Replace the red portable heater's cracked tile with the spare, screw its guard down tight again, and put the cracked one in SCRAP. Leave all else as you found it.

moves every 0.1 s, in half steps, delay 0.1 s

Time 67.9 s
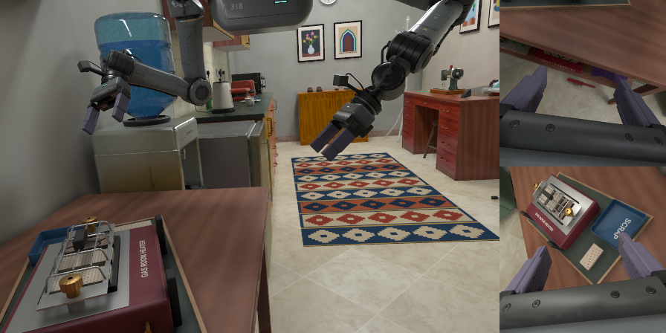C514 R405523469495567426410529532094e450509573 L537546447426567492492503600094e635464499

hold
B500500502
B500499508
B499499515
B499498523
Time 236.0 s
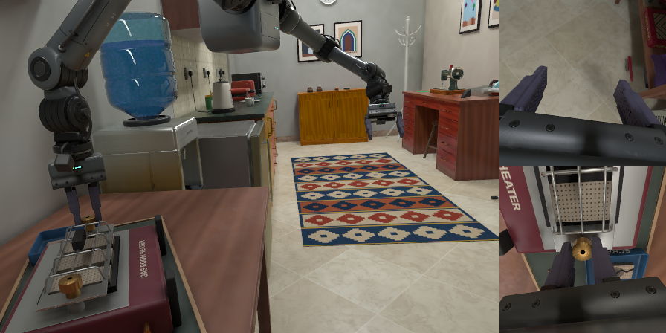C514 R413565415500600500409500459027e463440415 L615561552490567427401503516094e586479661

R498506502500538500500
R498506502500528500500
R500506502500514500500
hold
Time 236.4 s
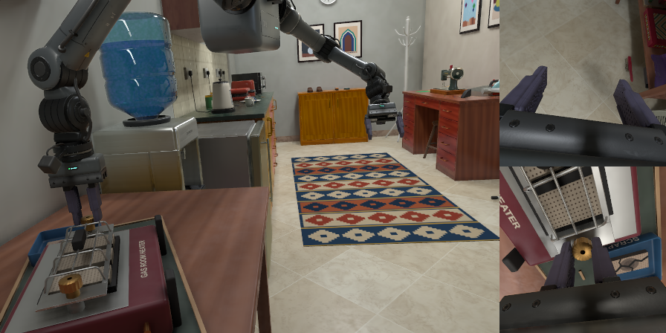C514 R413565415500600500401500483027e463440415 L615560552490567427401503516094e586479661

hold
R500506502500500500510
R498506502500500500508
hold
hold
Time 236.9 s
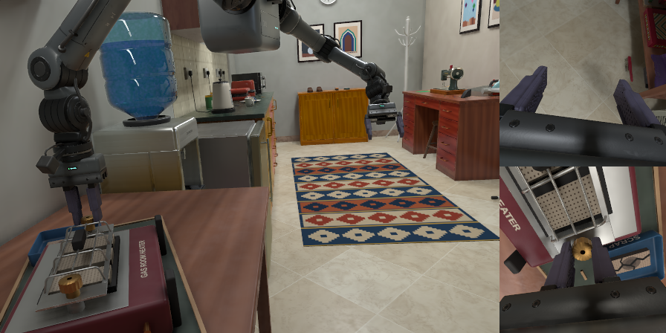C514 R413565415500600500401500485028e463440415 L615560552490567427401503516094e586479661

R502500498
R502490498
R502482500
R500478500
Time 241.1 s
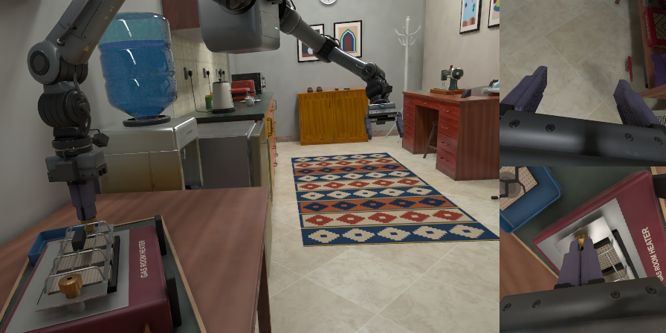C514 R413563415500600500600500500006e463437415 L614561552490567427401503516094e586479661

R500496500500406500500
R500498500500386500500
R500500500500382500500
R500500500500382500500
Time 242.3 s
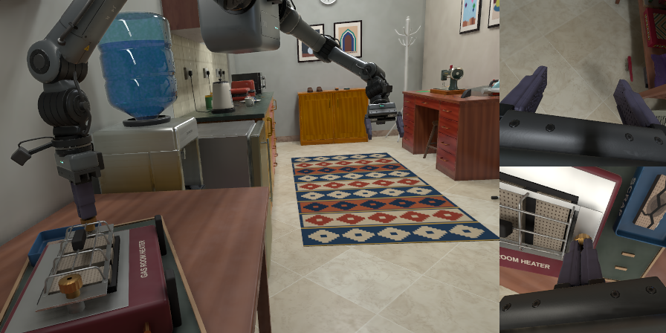C514 R413562415500600500415500553006e464437414 L615560552490567427401503516094e586479661

R500500500500382500500
R500500500500384500500
R500502500500382500500
R500502500500382500500
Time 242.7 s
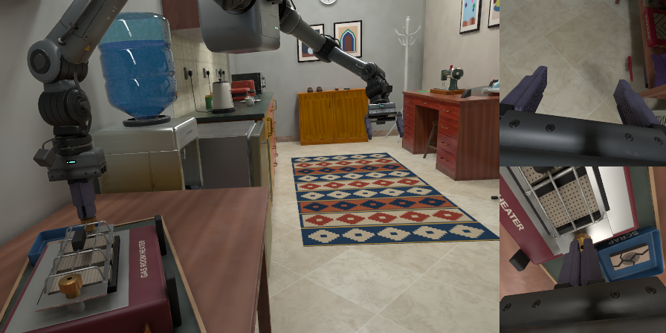C514 R413562415500600500406500467006e464438414 L615560552490567427401503516094e586479661

R500500500500382500500
R500500500500382500500
R500500500500382500500
R500500500500382500500
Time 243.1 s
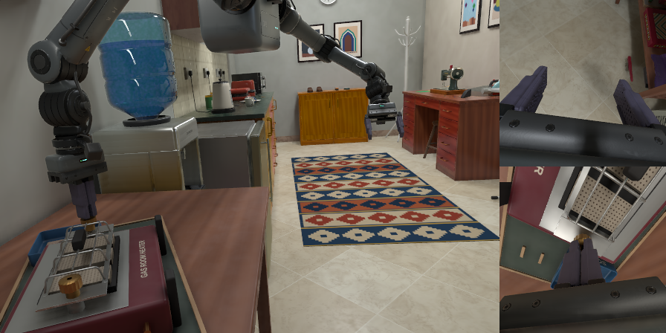C514 R413562415500600500467499405006e465438414 L615560552490567427401503516094e586479661

R500502500502392500500
R500508502502432500500
R502514502500484500500
R500514502500546500500
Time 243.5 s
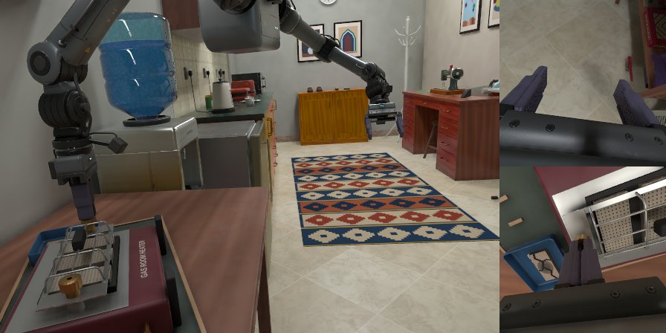C514 R413563415500600500517500402006e465439414 L614560552490567427401503516094e586479661

R500514502500596500500
R500514502500616500500
R500514502500620500500
R500514502500622500500
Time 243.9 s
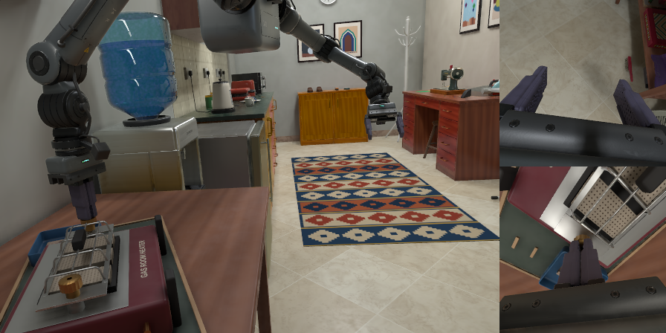C514 R413563414500600500443500418005e464439414 L614561552490567427401503516094e586479661

R502514502500622500500
R502514502500622500500
R502514502500622500500
R502514502500620500500
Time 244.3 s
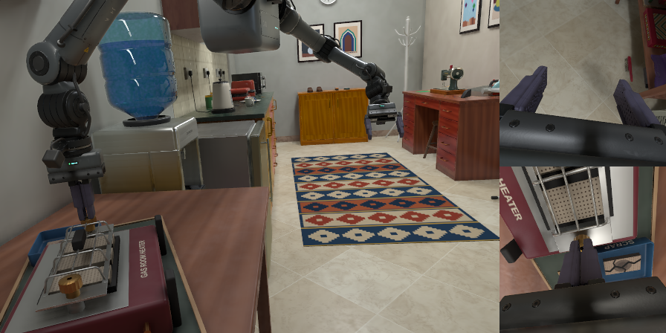C514 R413563415500600500401500483005e464438414 L614561552490567427401503516094e586479661

R502514502500620500500
R502512502500620500500
R502512502500620500500
R502512502500622500500
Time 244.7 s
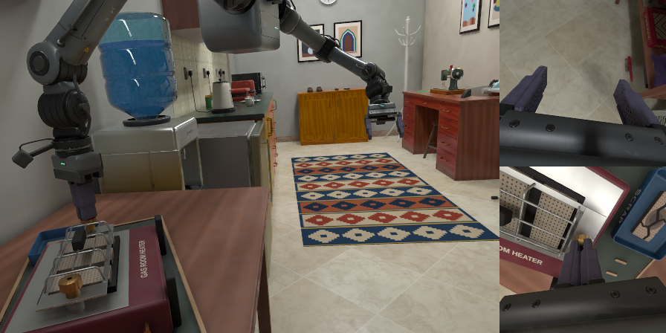C514 R413563415500600500425500566005e463438414 L614561552490567427401503516094e586479661

R502512502500622500500
R502512502500620500500
R502512502500620500500
R502512502500620500500
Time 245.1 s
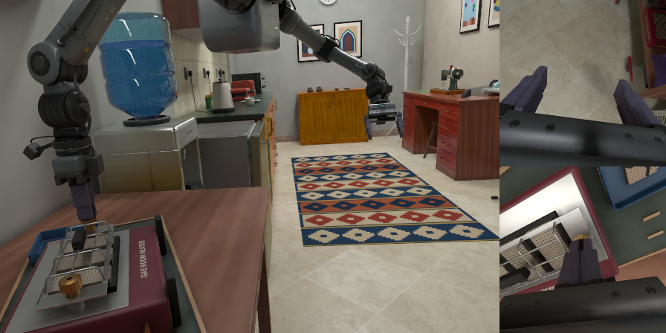C514 R413563415500600500505500600005e463437415 L614560552490567427401503516094e586479661

R502512500500622500500
R502512500500622500500
R500512500500620500500
R500512502500620500500
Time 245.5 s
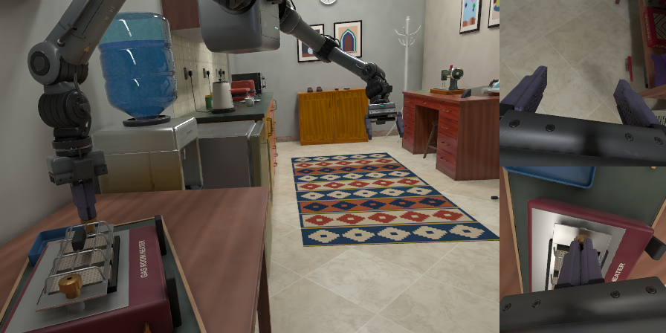C514 R413563415500600500581500559005e463437415 L614560552490567427401503516094e586479661

R500512502500614500500
R500512502500572500500
R500512502500526500500
hold
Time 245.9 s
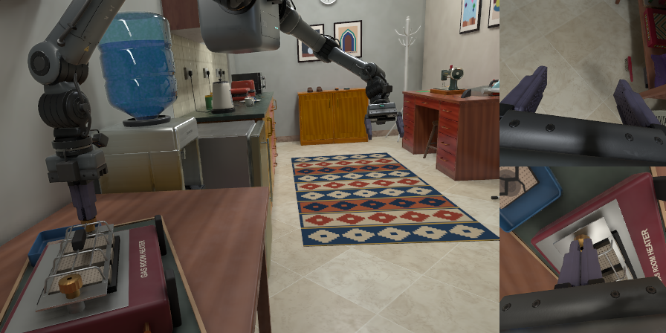C514 R413563415500600500600500498005e462437415 L615560552490567427401503516094e586479661

hold
R500504500
R500498500500494500500
R500496500500452500500
R500496500500406500500
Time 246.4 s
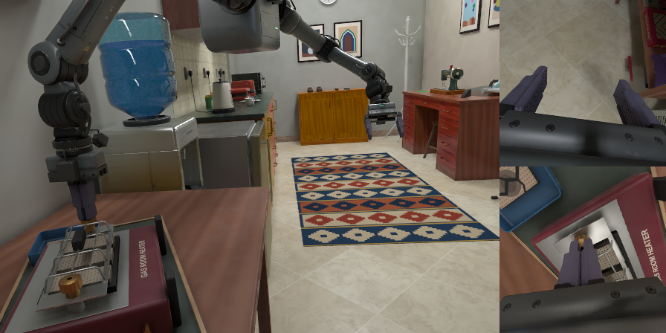C514 R413562415500600500599500514006e462436415 L614560552490567427401503516094e586479661

R500500500500388500500
R498500500500384500500
R500500500500382500500
R500500500500382500500
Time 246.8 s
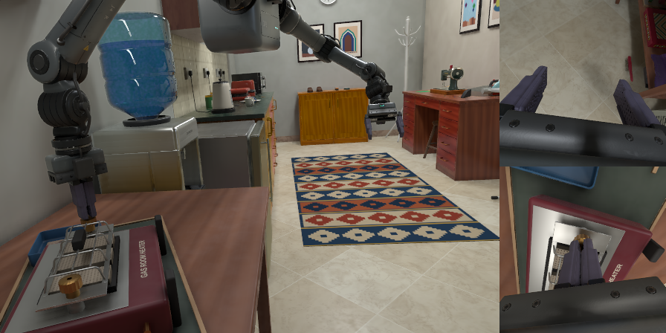C514 R413562415500600500562500578006e463437415 L615560552490567427401503516094e586479661

R500500500500382500500
R500500500500382500500
R502502500500382500500
R500500500498382500500
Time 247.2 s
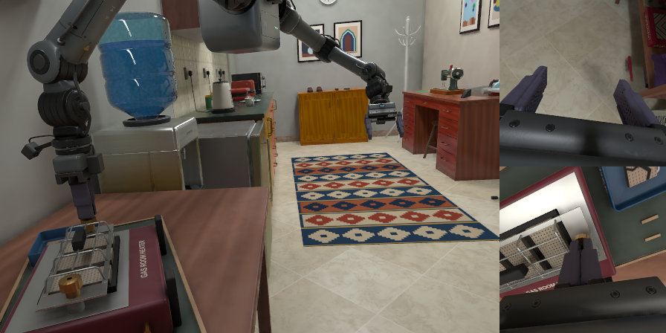C514 R413562415500600500478500598006e463437415 L615560552490567427401503516094e586479661

R500500500500382500500
R500500500500382500500
R500500498500382500500
R500500500500382500500
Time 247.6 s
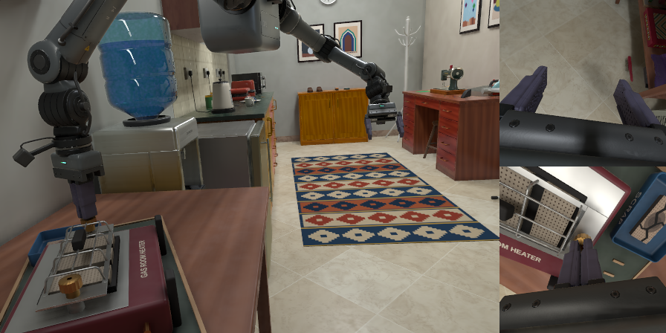C514 R413562415500600500406500533006e464437414 L615560552490567427401503516094e586479661

R500500500500382500500
R500500500500382500500
R500502500500382500500
R498500500500382500500
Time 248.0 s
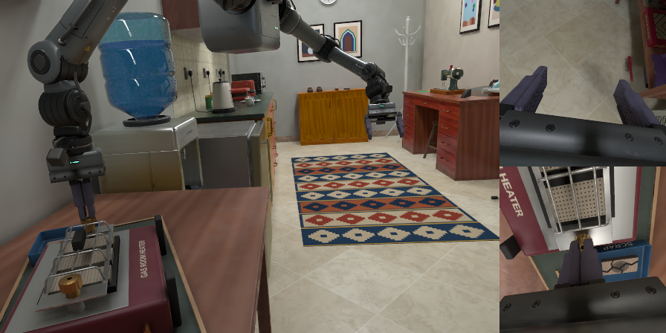C514 R413562415500600500410500456006e464438414 L615560552490567427401503516094e586479661

R500500500500382500500
R500502500500390500500
R500510500500432500500
R500514502500486500500
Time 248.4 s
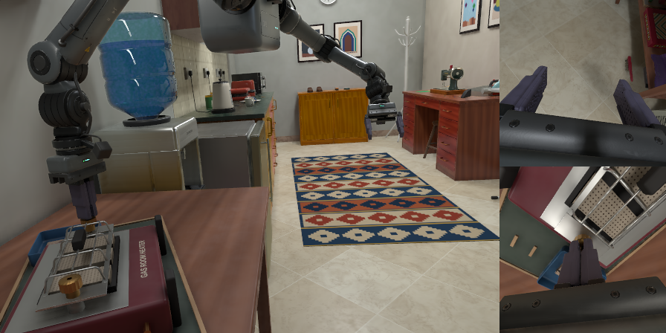C514 R413563415500600500473500404006e464439414 L615560552490567427401503516094e586479661

R500514502500546500500
R500514502500594500500
R500514502500616500500
R500514502500620500500
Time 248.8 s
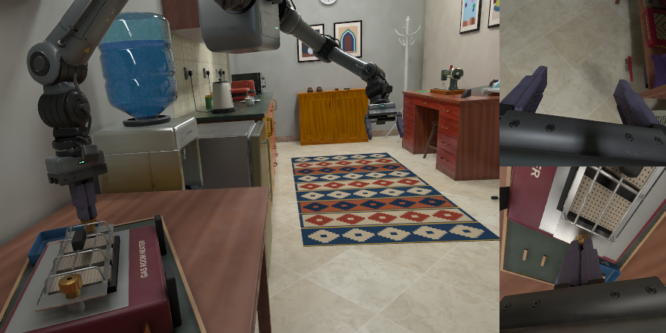C514 R413563415500600500434500425006e464438414 L614561552490567427401503516094e586479661

R502514502500622500500
R502514502500622500500
R502514502500620500500
R502514502500620500500
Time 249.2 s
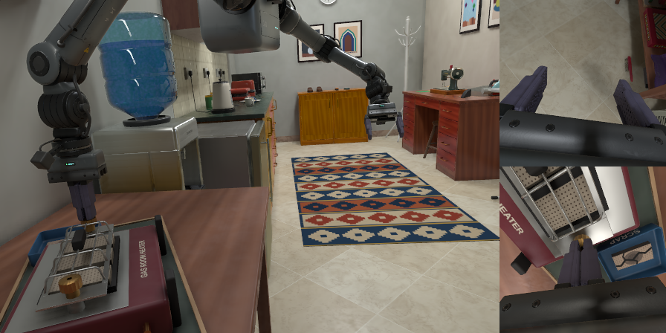C514 R413563415500600500401500516005e463438415 L614561552490567427401503516094e586479661

R502514502500622500500
R502514502500622500500
R502514502500620500500
R502512502500620500500
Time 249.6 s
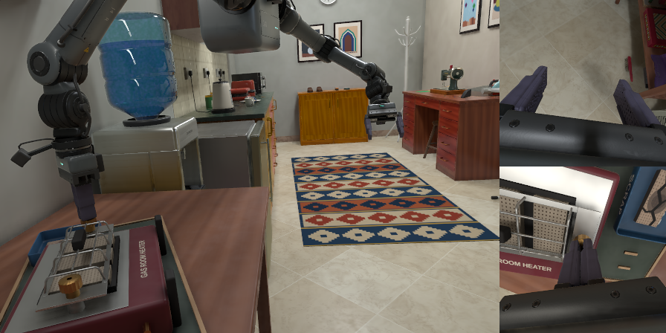C514 R413563415500600500451500587005e463438415 L614561552490567427401503516094e586479661

R502512502500620500500
R500512502500620500500
R500512500500622500500
R502512502500622500500
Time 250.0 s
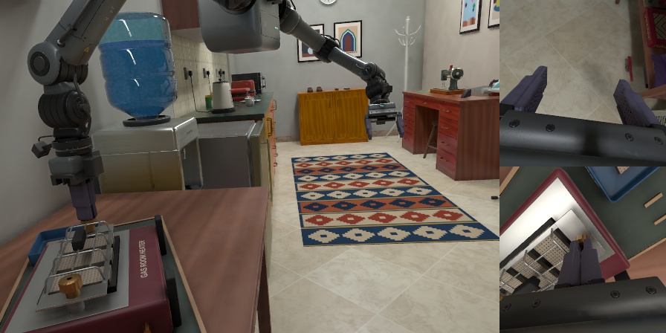C514 R413563415500600500527500596006e463437415 L614560552490567427401503516094e586479661

R502512502500620500500
R502512502500620500500
R502512502500620500500
R502512502500612500500
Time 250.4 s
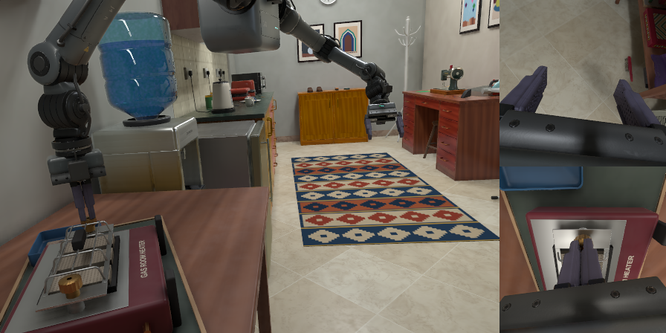C514 R413563415500600500592500539006e462437415 L614560552490567427401503516094e586479661

R502512502500572500500
R502512502500528500500
hold
hold
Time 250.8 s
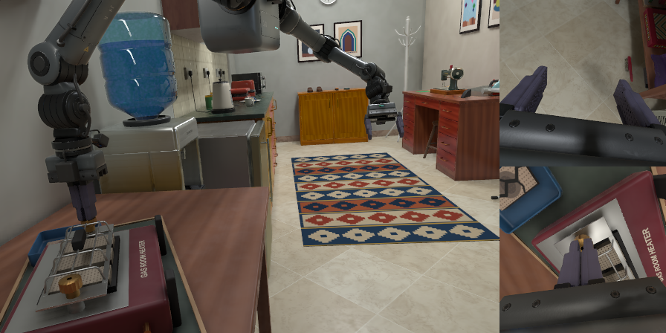C514 R413563415500600500600500498006e462437415 L614560552490567427401503516094e586479661

R502504502
R502498500500494500500
R500496500500452500500
R500496500500406500500
R500498500500386500500
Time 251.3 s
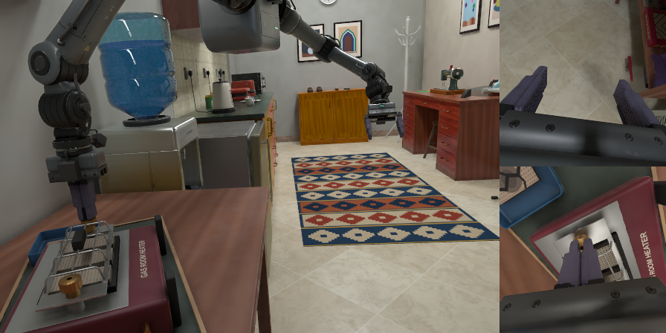C514 R413563415500600500599500513006e462436415 L615560552490567427401503516094e586479661

R500500500500382500500
R498502500500382500500
R500502500500382500500
R500500500500382500500
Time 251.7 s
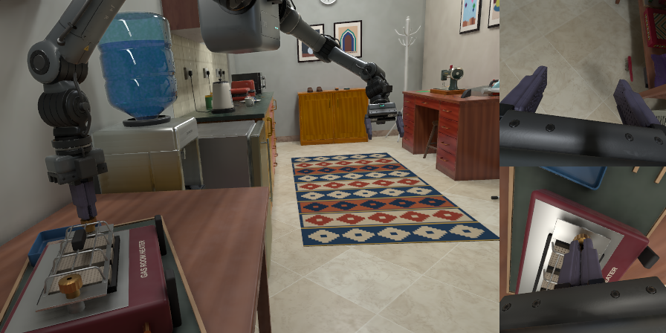C514 R413563415500600500553500585006e463437415 L615560552490567427401503516094e586479661

R500500500500382500500
R500500500500382500500
R500500500500382500500
R500500500500384500500
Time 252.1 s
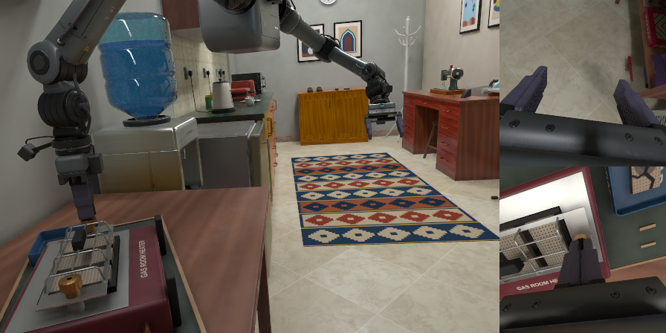C514 R413563415500600500466500594006e463437415 L615560552490567427401503516094e586479661

R500500500500382500500
R502500500500382500500
R500500500500382500500
R500500500500382498500
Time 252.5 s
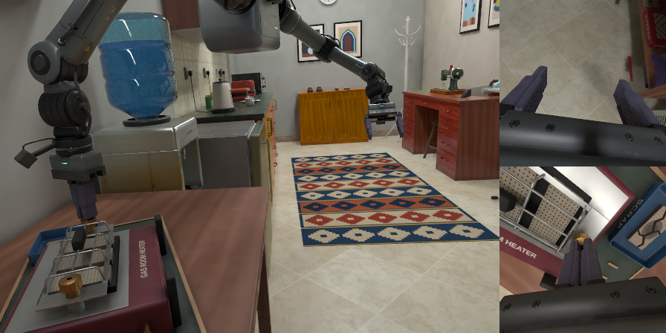C514 R413562415500600500406500533006e464437414 L615560552490567427401503516094e586479661

R500500500500382498500
R498500500500384500500
R500502500500382500500
R500500500500382500500
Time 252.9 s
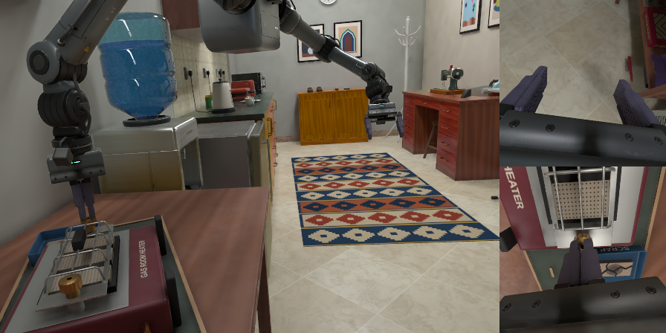C514 R413562415500600500415500447006e464438414 L614560552490567427401503516094e586479661

R500500500500382500500
R500500500500382500500
R500502500500390500500
R500508500500432500500
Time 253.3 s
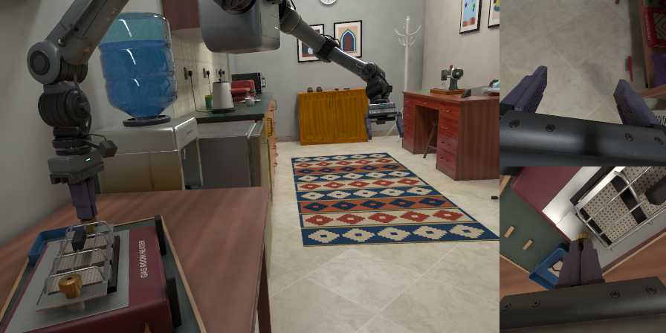C514 R413563415500600500499500400006e464438414 L615560552490567427401503516094e586479661

R502516500500486500500
R502514502500548500500
R502514502500594500500
R502514502500616500500
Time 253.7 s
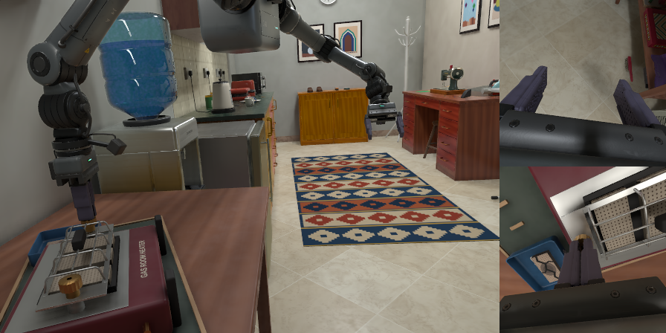C514 R413563415500600500494500400005e464439414 L614561552490567427401503516094e586479661

R502514502500620500500
R500514502500620500500
R500514502500622500500
R502514502500622500500
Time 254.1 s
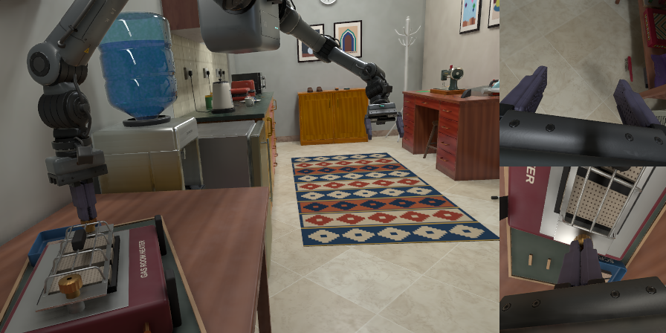C514 R413563415500600500419500441005e463438414 L614561552490567427401503516094e586479661

R502514502500620500500
R500514502500620500500
R500514502500622500500
R500514502500620500500
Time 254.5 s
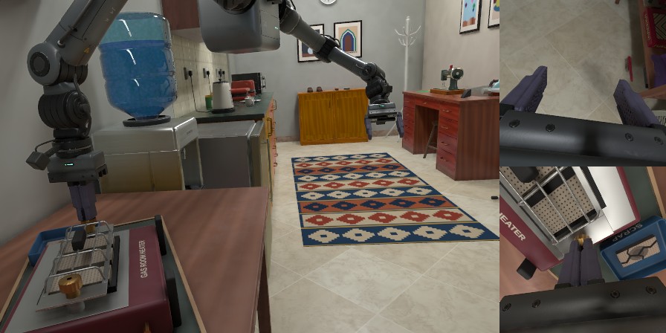C514 R413563415500600500401500516005e463438415 L614561552490567427401503516094e586479661

R500512502500620500500
R500512502500622500500
R500512502500622500500
R500512502500620500500
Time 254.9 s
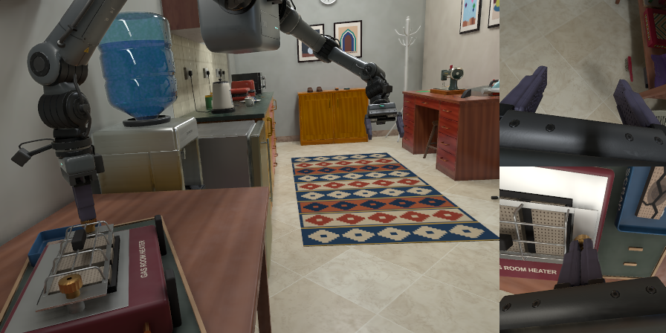C514 R413563414500600500451500587005e463438415 L614560552490567427401503516094e586479661

R502512502500620500500
R502512502500622500500
R502512502500622500500
R502512502500620500500
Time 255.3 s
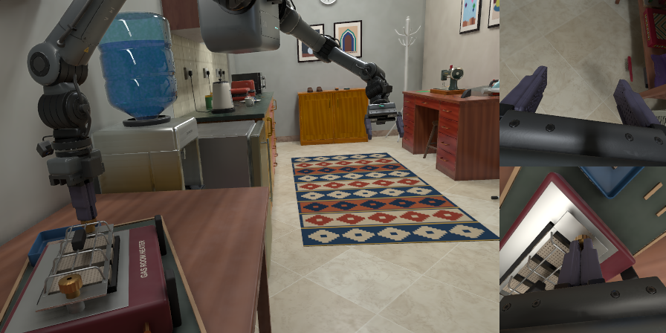C514 R413563415500600500538500593006e462437415 L614560552490567427401503516094e586479661

R502512502500620500500
R502512502500620500500
R502512502500612500500
R502512502500572500500
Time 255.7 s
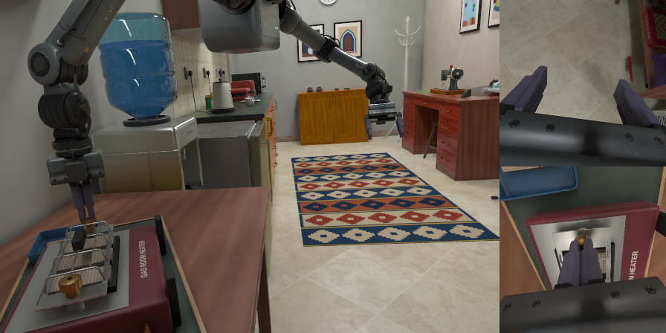C514 R413563415500600500598500519006e462437415 L614560552490567427401503516094e586479661

hold
R502512502500506500500
hold
hold
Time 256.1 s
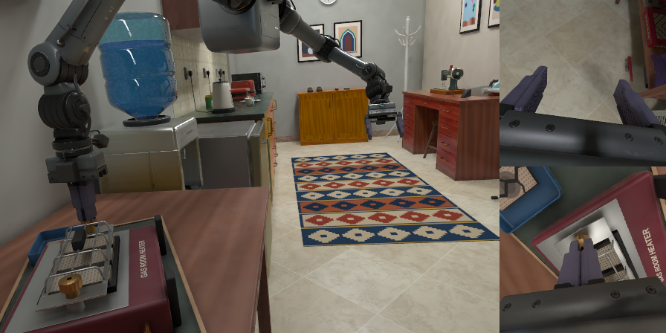C514 R413563415500600500600500498006e462437415 L614560552490567427401503516094e586479661

R502504500
R502498500500494500500
R502496500500456500500
R500496500500414500500
R498498500500394500500
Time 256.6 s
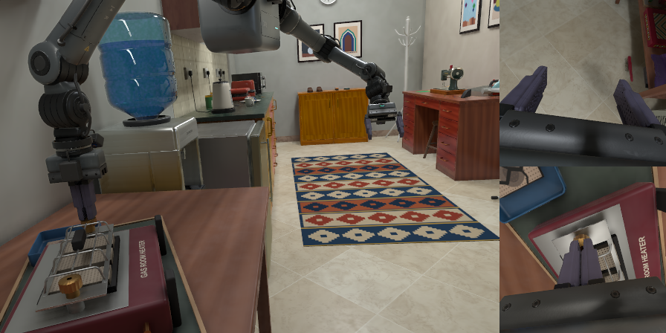C514 R413563415500600500595500531006e462436415 L615560552490567427401503516094e586479661

R498500500500390500500
R500502500500390500500
R500502500500390500500
R500500500500390500500
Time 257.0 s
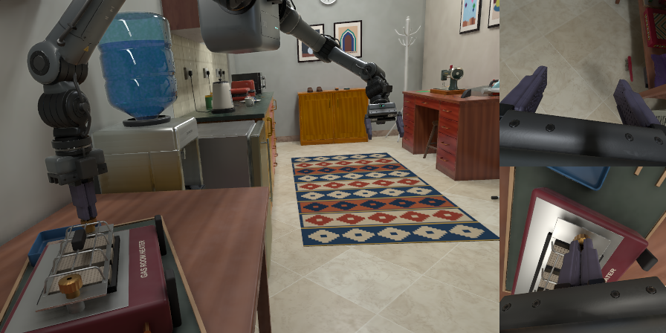C514 R413563415500600500541500591006e462437415 L615560552490567427401503516094e586479661

R500500500500390500500
R500500500500390500500
R500500500500392500500
R500500500498392500500
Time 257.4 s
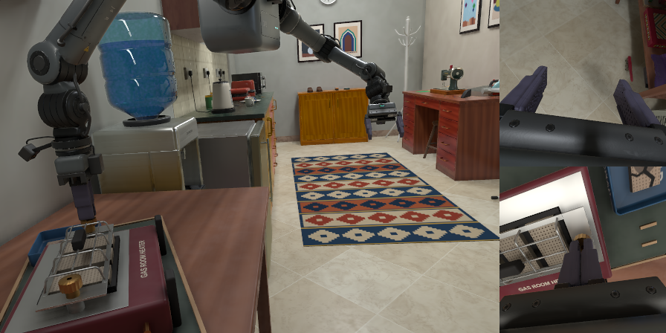C514 R413563415500600500469500595006e463437415 L615560552490567427401503516094e586479661

R500500500498390500500
R500500500500390500500
R502500500500390500500
R500500500500390500500
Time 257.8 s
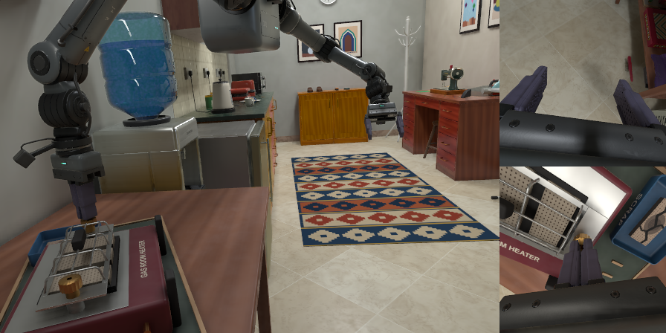C514 R413563415500600500405500532006e463437414 L615560552490567427401503516094e586479661

R498500500500390500500
R500502500500390500500
R500500500500392500500
R500500500500392500500
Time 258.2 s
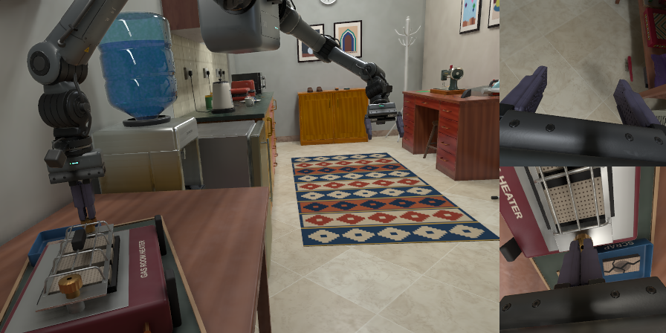C514 R413563415500600500408500460006e463438414 L615560552490567427401503516094e586479661

R500500500500390500500
R500500500500390500500
R500500500500390500500
R500500500500390500500
